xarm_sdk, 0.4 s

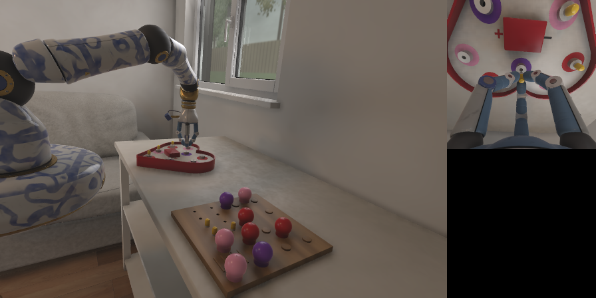R 523 388 80, 0 1 -100, 25 97 1, 7, tips 0 -12 146, 10 6 146, -10 6 146. Camera 287 -603 352, 36 89 -27, 93 -36 8
arm.set_servo_cartesian([522.9, 388.0, 79.7, 179.5, -0.2, 165.3])
arm.set_gripper_position(42)
arm.move_thumb(0.0, -11.6, 146.0)
arm.move_index(10.2, 5.9, 146.0)
arm.move_middle(-9.8, 5.5, 146.1)

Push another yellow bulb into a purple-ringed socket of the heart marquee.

arm.set_servo_cartesian([523.3, 388.2, 68.4, 179.5, -0.2, 165.3])
arm.set_gripper_position(0)
arm.move_thumb(0.0, -3.7, 142.0)
arm.move_index(1.0, -0.3, 140.8)
arm.move_middle(-1.4, 0.2, 141.6)
